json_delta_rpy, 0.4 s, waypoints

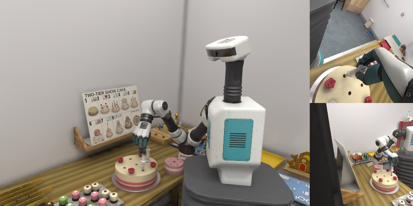R 360 -175 189, 6 7 -100, 11 99 8, 7, tips 16 35 124, 24 59 125, 7 54 126, -10 43 56, -22 41 51. Base. Camera 201 847 691, 10 -96 -25, -99 -12 4

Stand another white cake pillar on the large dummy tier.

{"arm": {"position": {"x": -1.5, "y": -1.5, "z": -15.2}, "grip": 0.00, "thumb": {"thumb_x": 1.4, "thumb_y": 15.4, "thumb_z": -5.1}, "index": {"index_x": -2.5, "index_y": -10.5, "index_z": -4.1}, "middle": {"middle_x": -0.3, "middle_y": -5.3, "middle_z": -2.3}, "ring": {"ring_x": -0.1, "ring_y": 0.3, "ring_z": -0.2}, "little": {"little_x": 0.4, "little_y": 0.0, "little_z": 0.0}}, "base": {"forward": 0.0, "left": -0.1, "turn_left": 0.0}}
